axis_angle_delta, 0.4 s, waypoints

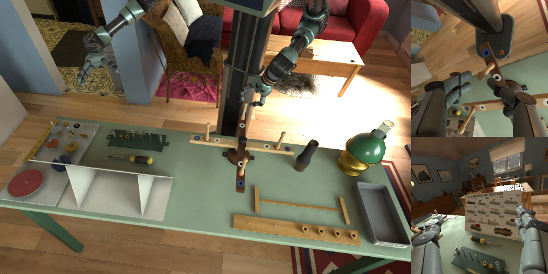R 487 -376 318, 60 79 -7, 78 -61 -17, 126, tips 0 -75 146, 12 74 147, -12 74 147. L 148 150 218, -2 -38 -92, 5 92 -38, 27, tips 0 22 145, 12 -21 146, -12 -22 146. Base. Camera 944 404 916, -56 -32 -76, -55 84 5

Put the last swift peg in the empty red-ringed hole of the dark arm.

right position: 0.0 0.0 0.0; rotation: -0.96 -0.28 -0.03 0.1; index: 0.0 0.0 0.0; middle: 0.0 0.0 0.0
left position: 2.1 2.1 3.3; rotation: -0.63 0.63 -0.46 0.1; gripper: 2.9; thumb: 0.0 0.1 0.0; index: 0.0 -0.1 0.0; middle: 0.0 -0.1 0.0
base: 0.0 0.0 0.0
